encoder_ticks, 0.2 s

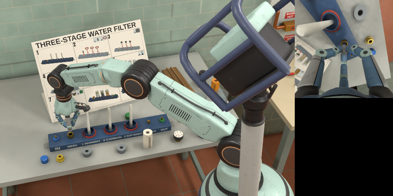R joints 9 56 51 1 66 -70, 651 -103 96, -1 -1 -100, 48 88 -1, 11, tips 0 -13 146, 13 7 147, -11 6 146. Torso joints 290. Base. Camera -3 930 1266, 23 -72 -65, -95 -30 1
2147,2684,2633,2055,2801,1249,11,0,-13,146,13,7,147,-11,6,146,290,0,0,2048

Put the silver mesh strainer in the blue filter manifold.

2146,2688,2637,2057,2792,1249,0,0,-5,142,1,0,141,0,0,141,290,0,0,2048
